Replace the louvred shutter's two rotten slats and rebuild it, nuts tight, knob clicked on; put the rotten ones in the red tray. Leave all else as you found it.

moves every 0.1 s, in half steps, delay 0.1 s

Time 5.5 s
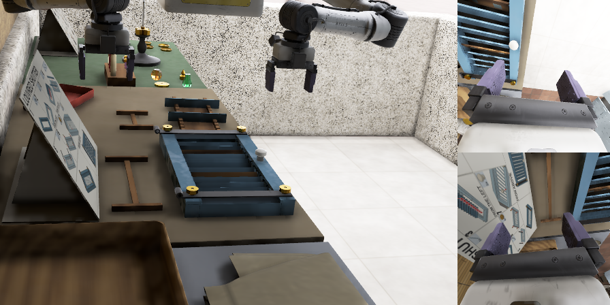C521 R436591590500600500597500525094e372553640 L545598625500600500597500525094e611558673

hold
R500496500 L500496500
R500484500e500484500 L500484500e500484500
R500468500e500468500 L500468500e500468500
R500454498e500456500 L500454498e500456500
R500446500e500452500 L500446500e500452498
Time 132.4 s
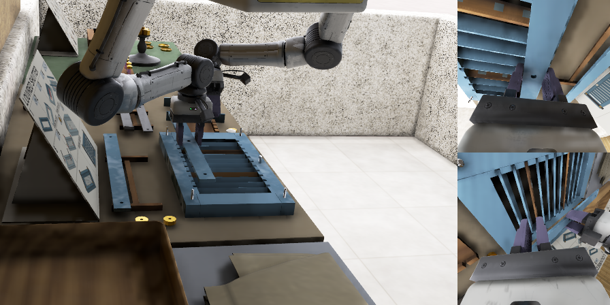C521 R498628648515575436517434427012e568574659 L481632605500600500403500476035e435585538

R503548460 L386512477
R509544465 L418536483
R509534471 L451560491
R507520485 L482566497
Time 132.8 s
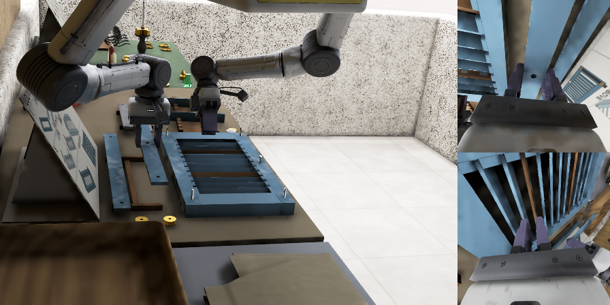C521 R498638639515576436517435426012e567579653 L457637600500600500403500476035e422576528

L496556499
L500540500
L500528500500500500512
L500514500
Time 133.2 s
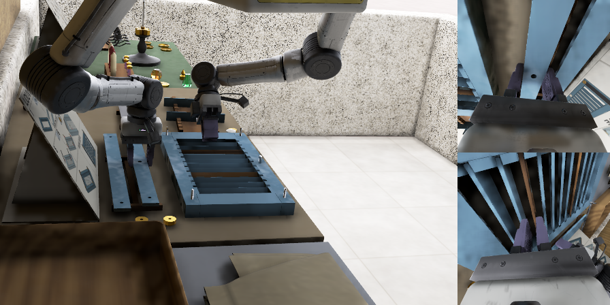C521 R498640638515576436517435426012e568579652 L456647600500600500403500476035e424578529

hold
hold
hold
hold
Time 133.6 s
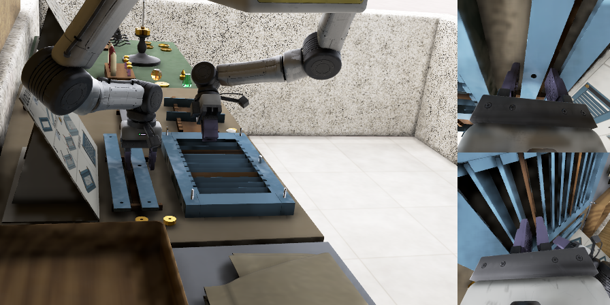C521 R498640638515576436517435426012e568579652 L456649600500600500403500476047e424578529

R502512488
R504522478
R507528473
R506526479
R505522483
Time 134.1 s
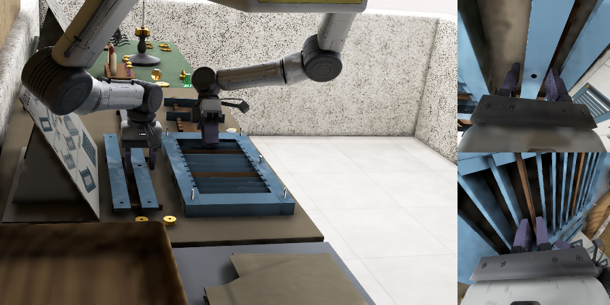C521 R499644635515576436517435426012e568580650 L456649600500600500403500476047e424578529

R503520484
R502512488
hold
hold
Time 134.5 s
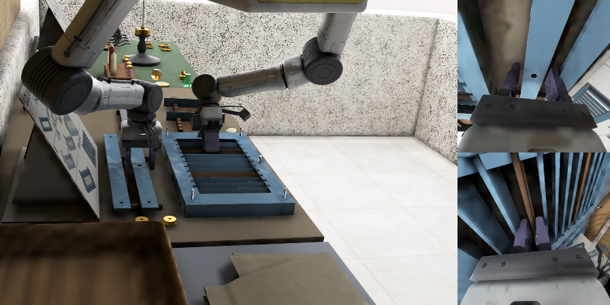C521 R500648632515576436517435426012e568581648 L456649600500600500403500476047e424578529

R500500502502500500488
hold
hold
hold
